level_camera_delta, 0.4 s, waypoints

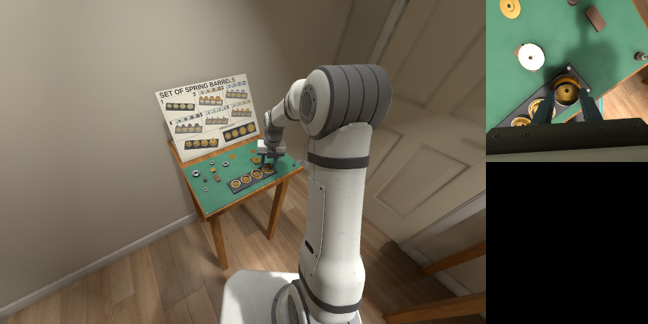R 113 552 553, 0 100 1, 100 0 -8, 39. Base. Camera 595, 0 70 72, 100 0 0

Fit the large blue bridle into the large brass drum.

R500500501500500500515 B499500500
